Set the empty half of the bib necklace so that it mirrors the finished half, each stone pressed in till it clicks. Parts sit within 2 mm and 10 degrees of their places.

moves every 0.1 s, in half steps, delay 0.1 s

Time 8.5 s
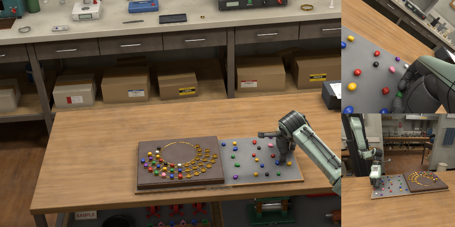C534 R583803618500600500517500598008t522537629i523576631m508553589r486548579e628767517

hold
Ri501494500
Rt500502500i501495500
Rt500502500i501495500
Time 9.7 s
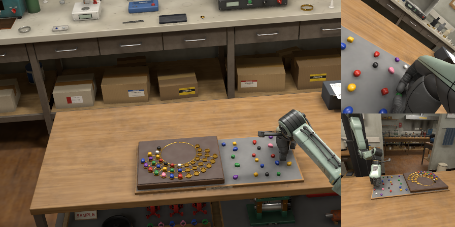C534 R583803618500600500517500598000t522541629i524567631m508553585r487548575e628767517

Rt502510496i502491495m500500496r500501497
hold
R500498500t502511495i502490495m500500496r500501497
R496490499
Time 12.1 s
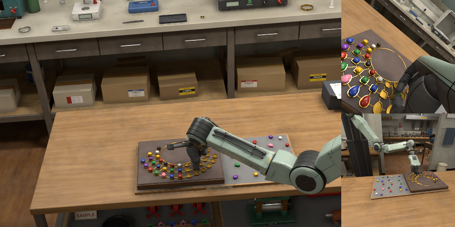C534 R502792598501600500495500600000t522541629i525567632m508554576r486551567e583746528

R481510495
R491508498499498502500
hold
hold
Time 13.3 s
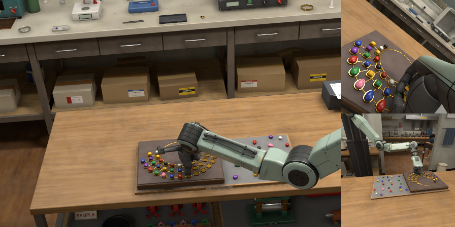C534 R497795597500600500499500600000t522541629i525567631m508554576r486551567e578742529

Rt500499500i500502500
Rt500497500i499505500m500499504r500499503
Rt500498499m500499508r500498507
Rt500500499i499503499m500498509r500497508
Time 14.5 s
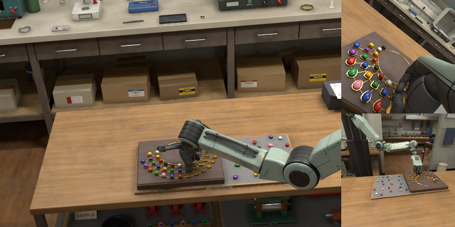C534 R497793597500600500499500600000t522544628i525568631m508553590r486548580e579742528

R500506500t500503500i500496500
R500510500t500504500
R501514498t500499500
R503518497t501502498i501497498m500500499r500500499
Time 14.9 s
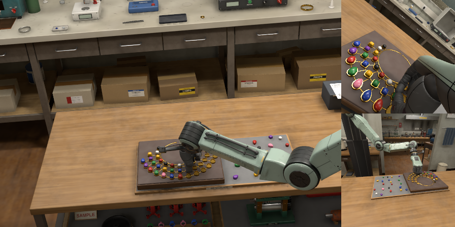C534 R498794597500600500499500600000t522547629i525563631m508553590r486548580e579743528

R503524497t501505497i501493497m500499496r500500497
R503528497t501509496i501491496r500500496
R504530498m500500496
R504530498i501493497m500500496r500500496
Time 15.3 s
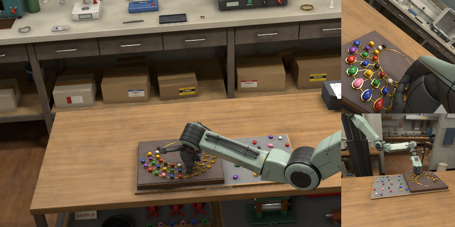C534 R498795597499600500499500600000t522547627i525562629m508552587r487548577e579743528

R504530498m500500496
Rm500500496r500500497
Rm500500496r500501497
R506526499498502496500
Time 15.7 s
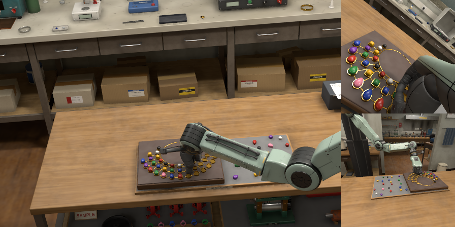C534 R498795597498600501499499600000t522547626i526562628m508552582r487548573e579743528

R515510504498508496500t501504499i500498499m500500501r501500500
R528492516498514496500t500495501i499508501m500501504r500499505
R550488531498526499500t500490502i498514502m500500505r500499507
R566490542500538500500t500489503i498513502r500500507
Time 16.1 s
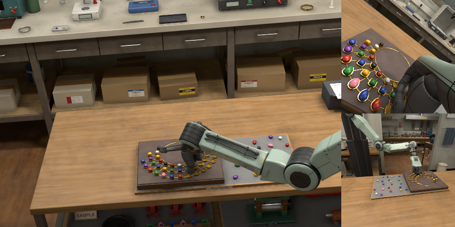C534 R500794598500600500505500600000t522547627i525563629m508552581r487548573e580743529

R580496551500546500500t500493501m500500503
R582502555500548500500m499500505
R585506558501550498500
R586506559500552497500m500500503
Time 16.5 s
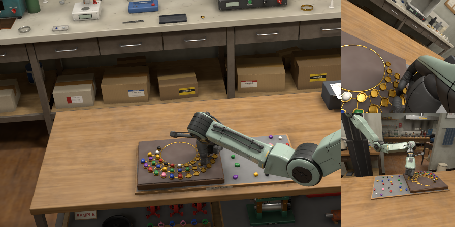C534 R517793609499600500536501593008t522537629i524576631m508552586r487548579e583743534

R586506559500552497500
R589506559501552498500
R588508557500552500500
R585508558500550500500
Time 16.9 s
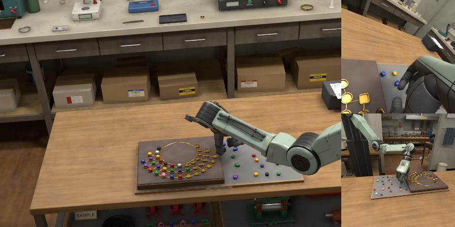C534 R536795622500600500570500572008t522537628i523576631m508552589r487548579e585740543

R579510552500546497500
R571510546500542497500
R559510539500534500500
R547510531500526500500
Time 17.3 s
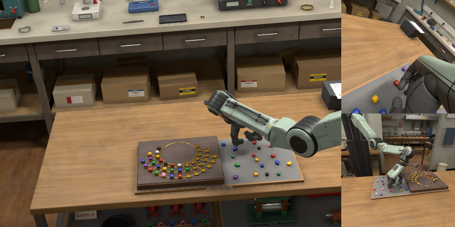C534 R553797633500600500591500542008t522537628i523576631m508552589r487548579e587733554

R533512520501518498500
R518512510501510498500
R507508504500504500500
R500502500500502500500
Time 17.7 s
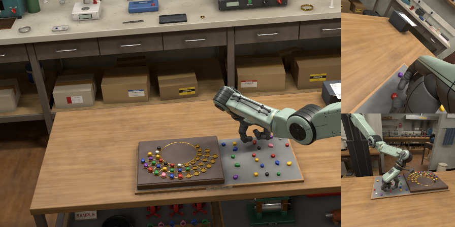C534 R561800638500600500596500528008t522537628i523576631m508552589r487548579e588728560

hold
hold
R499508502
R499514502t500501500i500498500
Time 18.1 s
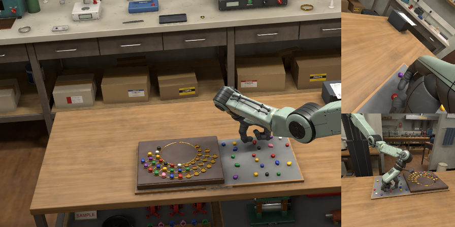C534 R561800638500600500596500527008t522537628i523576631m508552589r487548579e587727561

R499510502t500504500i501495500
R499506502
Ri501495500
Ri500495500
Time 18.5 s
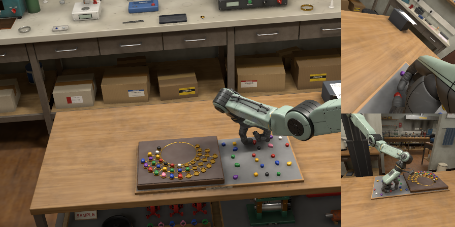C534 R561803639500600500596500528004t522540628i524572631m508552589r487548579e586725562

Rt500501500i500495500
Rt500499500i500499500
Rt500502499i500497498m500500499r500500499
R500500500500498500500t501506497i501495496m500500496r500500497
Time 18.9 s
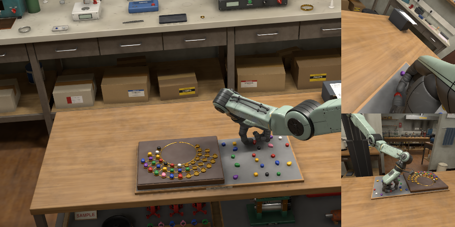C534 R561803639500600500596500528001t522540629i524569631m508552589r487548579e586725562

R497496497500492500500t501509496i501492496r500500496
R492488494500486500500m500500496
R485486487500474500500t501510495i501491496m500500496r500500497
R480488483500462500500i502491496m500500496r500500497
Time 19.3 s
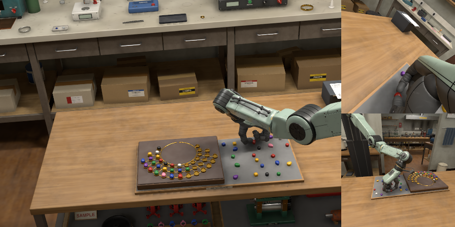C534 R560801638500600500594500533001t522540629i524568630m508552585r487548576e588729559

R477490478500450500500m500500496r500500497
R471490476500444500500t502511495m500500496r500500497
R469490474500440500500m500500496r500501497
R469492474500440500500
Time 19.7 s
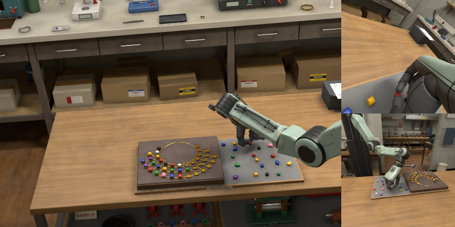C534 R555799633500600500577500564001t522540629i525568631m508552580r487549572e593742548

R471494473502440501500m500501497r499501497
R469494474502440501500
R469494474500440500500
R469492474500440500500m500501499r500502499
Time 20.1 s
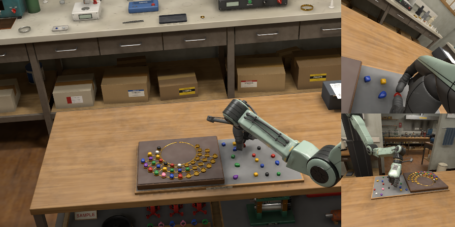C534 R548797628500600500540500592001t522540629i525568631m508553576r486550569e600752538

R469494474499440502500
R469494474499440502500
R471494476499440502500
R471494476499440502500
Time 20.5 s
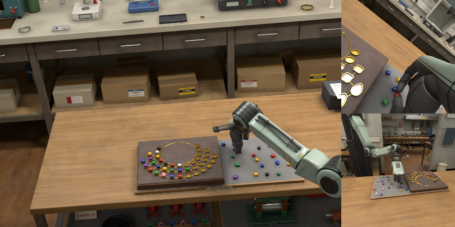C534 R541795622501600500494500600002t522540629i525568631m508554575r486552568e606757532

R471494476499440502500
R469494474499440502500
R469496474499440502500
R471496476499440502500
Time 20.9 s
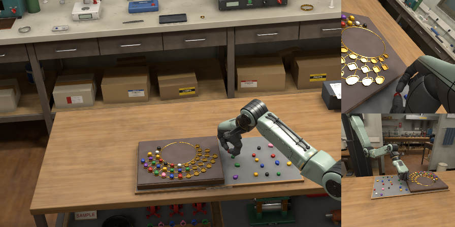C534 R534794616501600500450500587002t522540629i525568631m508554575r486552568e609758531

R471496476499440502500
R469496474499440502500
R469496474497440500500
R470494477497440500500
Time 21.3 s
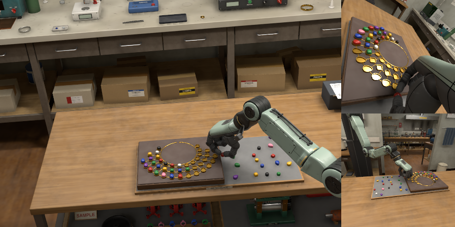C534 R527793611500600501417500555002t522540629i525568631m508554575r486552568e609757534

R470496477497440500500
R471496476497440500500
R472498477497444500500
R474498478497450500500
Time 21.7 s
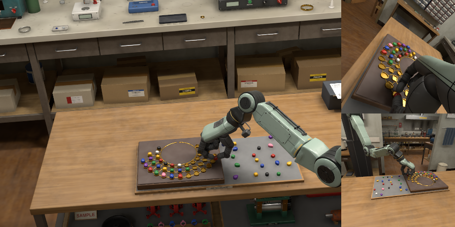C534 R521792605500600501401500512002t522540629i525568631m508554575r486552568e605752541

R478500482497458500500
R483502486499466502500
R489506488499478502500
R494508492500486500500
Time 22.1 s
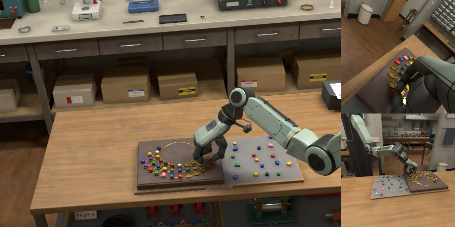C534 R516792601500600500402500479002t522540629i525568631m508554575r486552568e599746547

R498508496
hold
hold
hold
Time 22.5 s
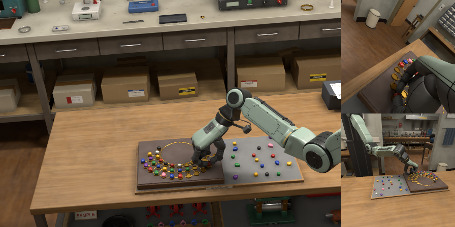C534 R515793600500600501404500473002t522540629i525568631m508554575r486552568e598745548

R500500503498494499500
R500502503498490499500
R499506502500494500500
R500512500t503508497i501494497
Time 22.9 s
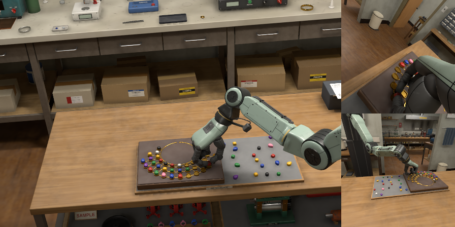C534 R515794601500600500405500469002t522540629i525568631m508554575r486552568e597744550

Rt501503499i500498499
Rt500499500i500501500
hold
Rt499498500i500501500
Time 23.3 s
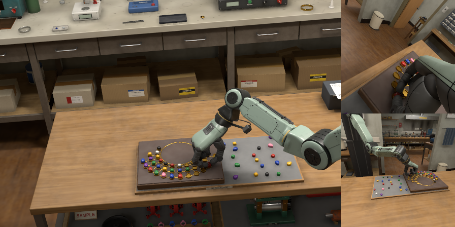C534 R515795601500600500405500469002t522540629i525568631m508554575r486552568e597744550

Ri499504500m500499504r500499503
Rt500499500m500498508r500498507
Rt500501500m500499510r500497508
Rm500499509r500498508
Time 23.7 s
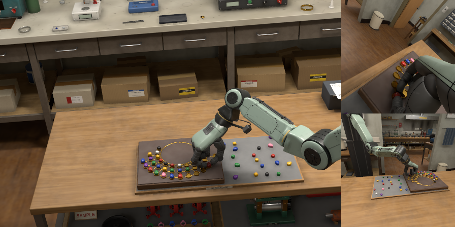C534 R515795601500600500405500469005t522539629i524572631m508553581r486550572e597744550

R500494500m500500506
R500486500t500503500i500498500m500500504r500500504
R500488503t500506500i500494500r500500502
R501494506
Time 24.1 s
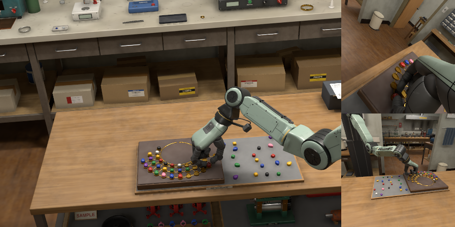C534 R515793601500600500405500469002t522541629i524572631m508552589r486548579e597744550

R501498506i500494500
R499500504t501503500i501494500
R499504504t500503500
R499506502t500504499
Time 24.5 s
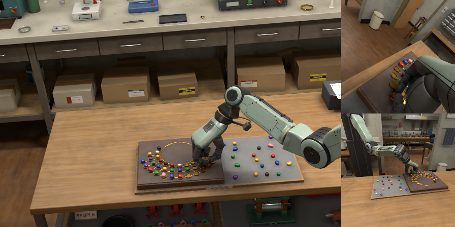C534 R515793602500600500405500469000t522546629i525564631m508552589r486548580e597743550

R501510498t500500499i500498499
R501514498t500502498i500497498m500500498r500500498
R503518500m500500496r500500496
R504524498t501506498i501495498
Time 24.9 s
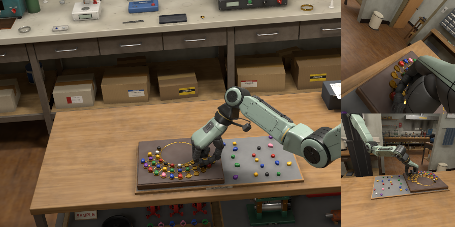C534 R514794602500600500405500469000t522546628i525562630m508552588r486548579e597743550

R504528498t501509496i501492496m500500496r500500496
R504532498m500500496r500500497
Rt502509497m500500496r500500497
Rm500500496r500501497
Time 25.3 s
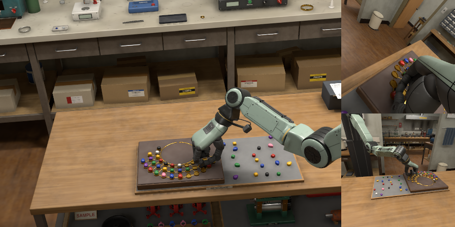C534 R515795602499600500405499469000t522547626i526562628m509553583r486548574e597743551

Rm500500496r500501497
hold
R504526498i501493498m500500498r500500497
R513506500t501504499i500498499m500500501r500500501
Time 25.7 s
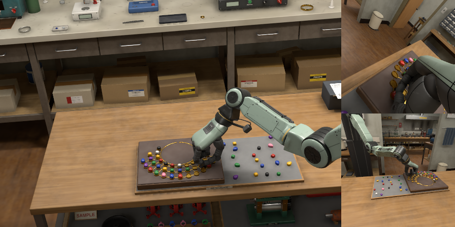C534 R515795602499600500405499469000t522547627i526561628m509553579r486549571e597743551

R526486506t501496501i499507501m500498504r500499506
R546482517t500489502i498513502m499500509r500499509
R565484525500502500500t500489502i498513501
R579494530500504500500i499508501r500500504
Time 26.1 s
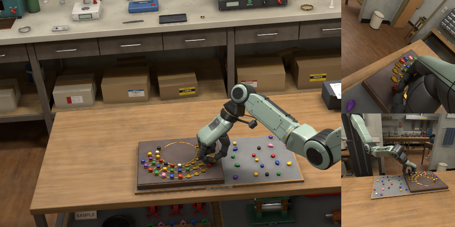C534 R522792604500600500405500469000t522542628i524571630m508552585r486548577e600745551

R587502536500504500500t500497500m500500503
R590508539498504499500m500500502
R590508539498504499500m500500502
R591508537500504500500
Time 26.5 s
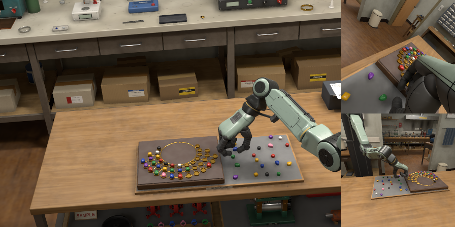C534 R541793612500600500404500472008t522537629i524576630m508552589r486548580e609748551

R591508537
R591508537500504497500
R590510536500504497500
R589512537500504500500
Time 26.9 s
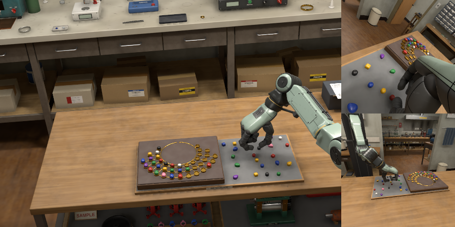C534 R561794620500600500403500475008t522537629i524576630m508552589r486548580e619750553

R587512536498504499500
R580510532
R571510528501502498500
R558512525501502498500
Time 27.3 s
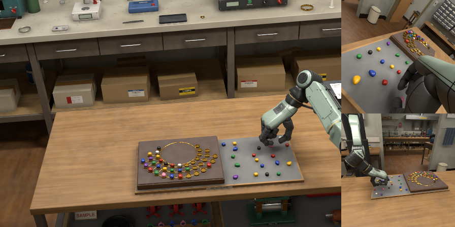C534 R580797628499600500403499477008t522537629i524576630m508552589r486548580e627749557

R546512520501502498500
R529512512
R518514507500502500500
hold
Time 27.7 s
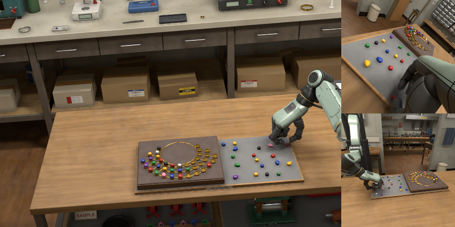C534 R589800631500600500402500479008t522537629i524576630m508552589r486548580e631749558

hold
hold
hold
R500512500
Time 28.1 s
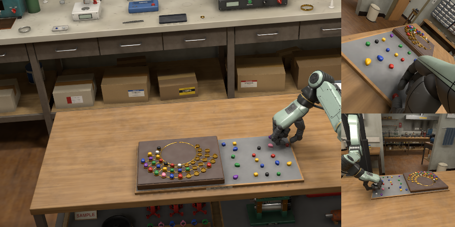C534 R589800632500600500402500479008t522537629i524576630m508552589r486548580e631749559

R500522500t500502500i500499500
R500520500t500505500i500495500
R499510502
Ri500495500
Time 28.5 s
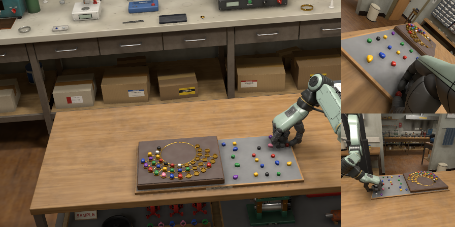C534 R589804632499600500402499479004t522539629i524574630m508552589r486548580e631749559

Rt500502500i500496500
Rt500502500i500496500
Rt500499500i500499500
R501504498t501502498i501496498m500500498r500500498
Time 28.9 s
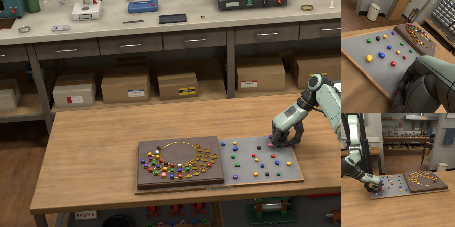C534 R589804632499600500402499479001t522542629i524570630m508552589r486548580e631749559

R501502498t501506496i501493496m500500496r500500496
R494494498500502500500t501508496
R481482495500506500500t501508496i501492497m500500496r500500496
R459478487500512500500t501508497m500500496r500500497
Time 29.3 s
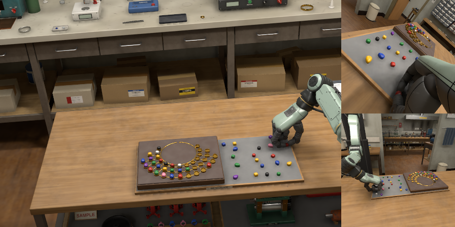C534 R588803632500600500402500481000t522542627i525569629m508552586r486548576e631749558

R439480480500518500500m500500496r500500497
R420482475500524500500m500500496r500501497
R407482472500528500500m500500496r500501497
R402486471500530500500
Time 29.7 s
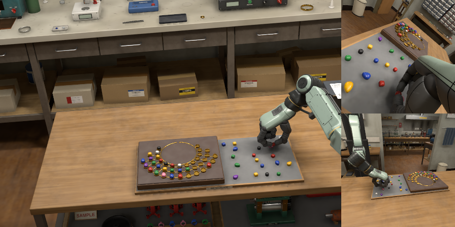C534 R573798627500600500400500496000t522542628i524569630m508553581r486549572e627752553

R401488472500530500500m500500497r500501497
R401490469500530500500
R399488468502530501500m500501498r500501498
R399490468502530501500
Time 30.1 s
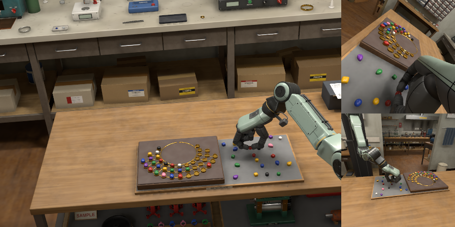C534 R551796620501600500402501519000t522542628i524569630m508553577r486550569e619755545

R401492469502530501500m500501499r500502499
R399492471500530503500
R401490472502530501500
R401492469502530501500
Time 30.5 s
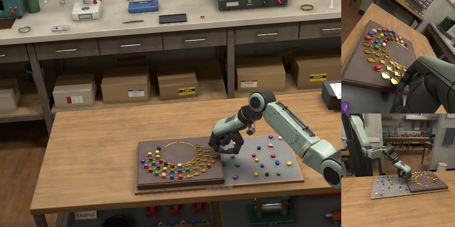C534 R529794614500600499409500541000t522542628i524569630m508554576r486552568e610755540

R401492469502530501500
R408494473502528501500
R417498475500526500500
R431502479500522500500
